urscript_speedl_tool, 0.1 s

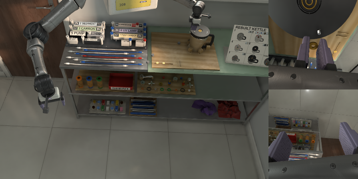R -400 1092 708, 0 100 0, -97 0 -26, 94. L 485 1219 1504, 0 100 -1, -3 -1 -100, 17. Base. Camera 1456, 2 80 59, 100 -2 0

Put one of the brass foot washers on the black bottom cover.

speedl(in_tool([0.000, 0.000, 0.000, 0.00, 0.00, 0.00]), a=5) # right
rq_move(0) # right
speedl(in_tool([0.140, -0.162, -0.002, 0.00, 0.00, 0.00]), a=5) # left
rq_move(217) # left
set_base([0.000, 0.000, 0.00])
